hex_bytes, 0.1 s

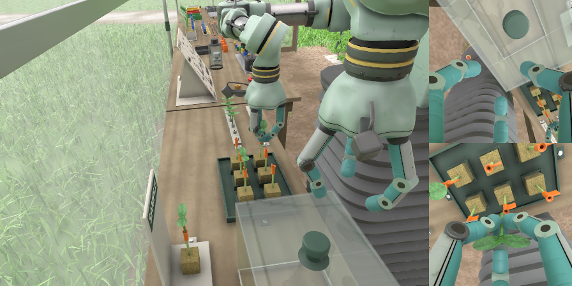R 99 372 604, 0 100 0, 71 0 71, 0, tips 0 -8 147, 9 6 146, -5 3 146. L 153 250 274, 0 100 0, -100 0 -9, 54, tips 0 35 147, 30 -18 147, -31 -17 147. Base. Camera 539, -4 54 84, 100 7 0

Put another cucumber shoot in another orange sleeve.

7607767E88057FA717FFF8008008008008008008008008008008008008008008009E1800800800800800800800800800800800800
